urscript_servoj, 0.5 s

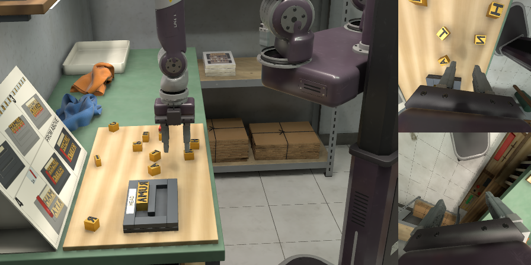R joints -15 9 28 121 0 22 15, 330 -115 200, 0 0 -100, 0 100 0, 94. L joints 55 28 36 116 -1 0 82, 213 409 83, 0 0 -100, -69 -72 0, 41. Torso joints 797. Base. Camera -659 1137 675, 66 -61 -44, -69 -73 -2
servoj([-0.2651, 0.1551, 0.4938, 2.1187, -0.0033, 0.3756, 0.2679]) # right
rq_move(0) # right
servoj([0.9641, 0.4966, 0.6219, 2.0248, -0.0139, 0.0014, 1.4287]) # left
rq_move(145) # left
set_torso([0.797])
set_base([0.000, 0.000, 0.0000])

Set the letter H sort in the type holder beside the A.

servoj([-0.2653, 0.1460, 0.5101, 2.1084, -0.0007, 0.3783, 0.2659]) # right
servoj([0.5204, 0.3981, 0.8374, 1.9894, -0.0027, -0.0743, 1.8254]) # left
set_base([0.000, 0.000, -0.0005])
